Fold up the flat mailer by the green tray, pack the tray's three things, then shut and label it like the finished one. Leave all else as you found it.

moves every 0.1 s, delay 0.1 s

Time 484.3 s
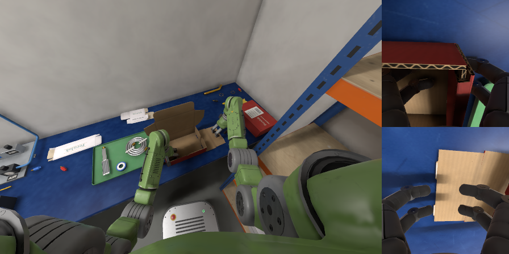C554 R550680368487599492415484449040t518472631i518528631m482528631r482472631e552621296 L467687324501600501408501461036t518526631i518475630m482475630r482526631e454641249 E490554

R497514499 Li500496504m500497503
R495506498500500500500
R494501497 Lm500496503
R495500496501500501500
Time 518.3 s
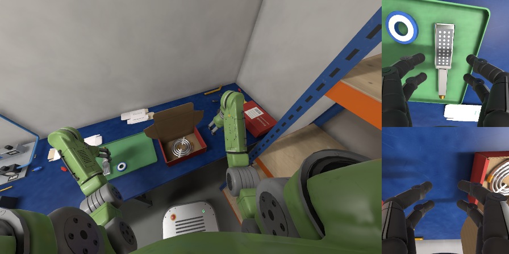C554 R542651356495599513408500460040t518472647i518528647m482527647r482472647e548619276 L376672315500600500412499453065t518541646i518460647m482460646r482541647e427626260 E490554

hold
L501499499
Le504480496
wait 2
L502507501500501500500t500494500i500506500m500506500r500494500
L502515503t500489500i500511500m500511500r500489500
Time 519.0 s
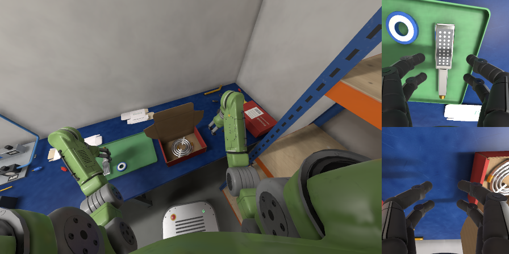C554 R542651356495599513408500460040t518472647i518528647m482527647r482472647e548619276 L376672315499600500412499453065t518541646i518460647m482460646r482541647e427626260 E490554

L501519502501501500500t500488500i500512500m500512500r500488500
L501519500t500488500i500512500m500512500r500488500
L501516499t500488500i500512500m500512500r500488500
L501512499t500488500i500512500m500512500r500488500
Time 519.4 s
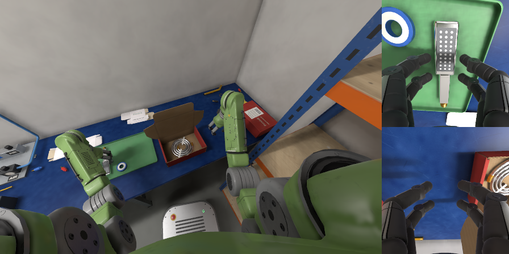C554 R542651356495599513408500460040t518472647i518528647m482527647r482472647e548619276 L376680316500600500411500454041t518528647i518471647m482471647r482529647e428629260 E490554

L501507499t500498499i500504499m500503499r500497499
Lt500492497i500514495m500513496r500488496
Lt500485493i500523490m500522491r500479491
Lt500482493i500525490m500524490r500476490
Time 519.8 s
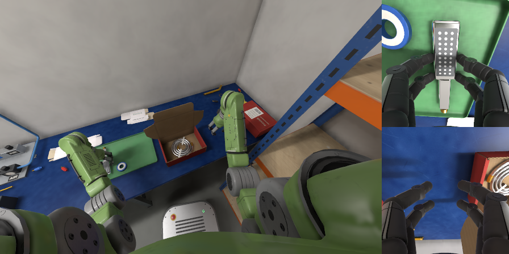C554 R542651356495599513408500460040t518472647i518528647m482527647r482472647e548619277 L376683317499600500411500454034t518525647i518475647m482475647r482525647e428630260 E490554

Lm500524491r500476491
Lr500477492
Lm500523492
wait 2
L501495499
L502486499
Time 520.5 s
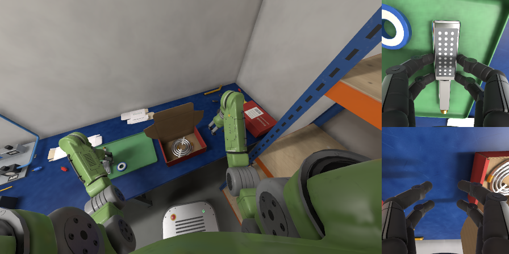C554 R542651356495599513408500460040t518472647i518528647m482527647r482472647e548619276 L376683316499600500411500454032t518524646i518476646m482476646r482524646e428630260 E490554

L507472501500504500500
L515464501500509501500
L519470501500513501500
L520482501500517501500
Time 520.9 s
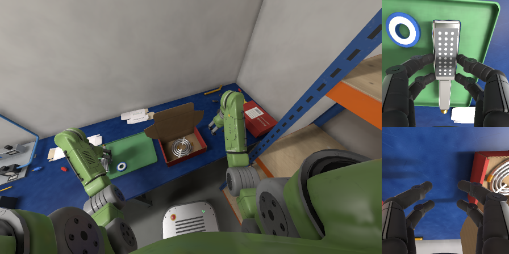C554 R542651355495599513408500460040t518472647i518528647m482527647r482472647e548619276 L381672317499600501407499462032t518524646i518476646m482476646r482524646e431626259 E491554

L520491502500519500500
L519494501500519500500
L518494501500518501500
L518494501500518501500
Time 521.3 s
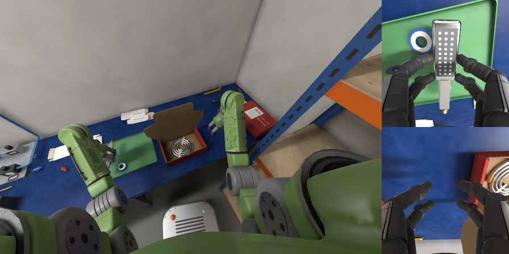C554 R542651356495599513408500460040t518472647i518528647m482527647r482472647e548619276 L389668317498600501401498489032t518524646i518476646m482476646r482524646e435625257 E490554

L519494501500518500500
L519494500500518500500
L519494500500519501500
L519494501501519501500
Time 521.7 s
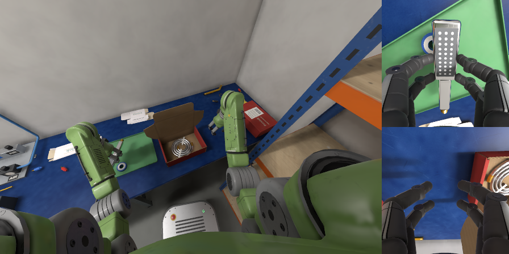C554 R542651356495599513408500460040t518472647i518528647m482527647r482472647e548619276 L397666318497600502402497517032t518524646i518476646m482476646r482524646e439624254 E490554

L518494501501518500500
L518494501500518500500
L519494501500518501500
L519494501500518501500
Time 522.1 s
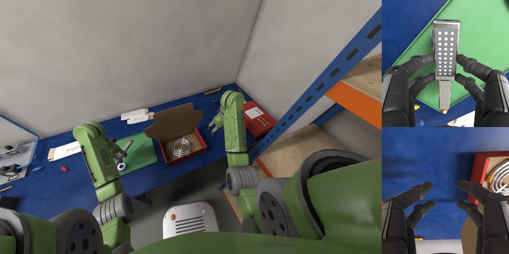C554 R542651356495599513408500460040t518472647i518528647m482527647r482472647e548619276 L405663319496600503410495544032t518524646i518476646m482476646r482524646e442623252 E490554

L518494500500519501500
L519495500500519500500
L521495501501518500500
L524495503501518500500
